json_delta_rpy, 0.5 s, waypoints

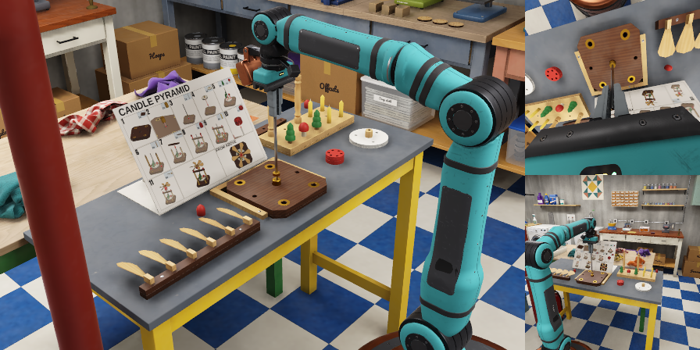R 580 -3 245, 0 0 -100, 0 100 0, 7. Base. Camera -463 1129 904, 61 -63 -48, -73 -68 -3

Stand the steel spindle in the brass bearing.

{"arm": {"position": {"x": -0.5, "y": 0.0, "z": -6.6}, "grip": 0.00}, "base": {"forward": -0.2, "left": -0.1, "turn_left": 0.0}}
